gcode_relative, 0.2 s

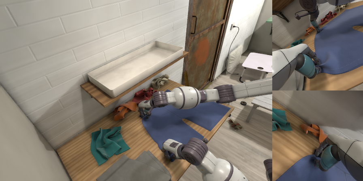R 1004 -193 21, 4 -2 -100, 82 -57 4, 16, tips 22 42 152, 30 76 154, 6 80 154. L 807 88 21, 1 -1 -100, -82 57 -1, 0, tips 23 -50 151, 32 -70 154, 6 -68 153. Base. Camera 825 540 844, 23 -76 -61, -97 -20 -11

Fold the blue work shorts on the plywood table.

T1 G91 G1 X-0.8 Y0.8 Z0.5 A0.0 B0.0 C0.0 S0.0
T1 M100 (thumb) 2.0 17.5 -6.3
T1 M100 (index) 0.0 -11.6 -4.5
T1 M100 (middle) 0.0 -6.6 -2.6
